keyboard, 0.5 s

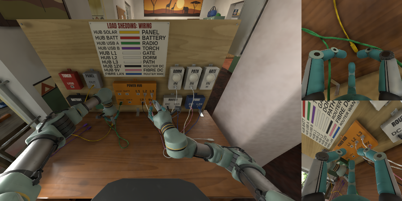R 24 351 430, -30 -1 95, 16 99 6, 33, tips 0 -24 146, 21 12 146, -21 12 147. L -282 573 521, 0 100 0, -100 0 4, 30, tips 0 23 133, 20 -11 133, -20 -11 132. Base. Head 0 36. Camera 609, 0 59 81, 100 0 0

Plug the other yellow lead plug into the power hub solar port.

L> a4 f31
